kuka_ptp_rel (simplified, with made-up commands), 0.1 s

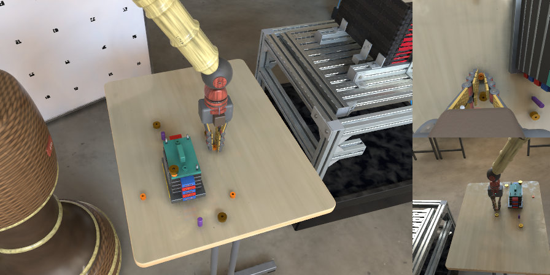R joints 2 45 34 67 0 33 85, 685 -24 723, 0 0 -100, -100 -5 0, 13. Torso joints 238. Camera 512 -713 1538, 14 66 -74, 98 -20 1

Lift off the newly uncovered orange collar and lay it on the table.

GRIP(36.0)
